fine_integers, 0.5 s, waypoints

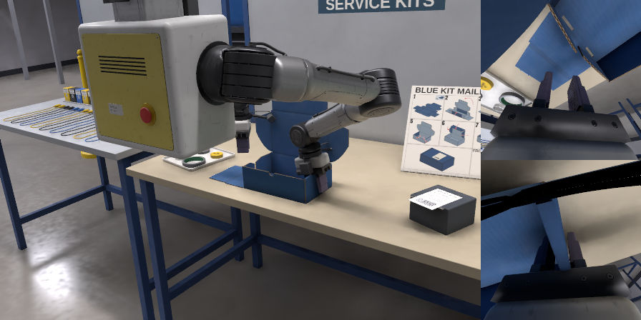R 481 -119 828, 0 -24 -97, 0 -97 24, 24. L 484 175 911, 0 0 -100, -82 -58 0, 29. Base. Camera -694 -838 1416, 71 62 -33, 64 -77 -7
48090,-11947,82793,29037,53,11,2433,48417,17488,91142,-27880,14438,36,2924,0,0,0

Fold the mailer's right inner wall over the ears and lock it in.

47509,-11998,81712,28995,118,-14,2433,48285,25120,90305,-31107,3354,111,624,26,-4,4
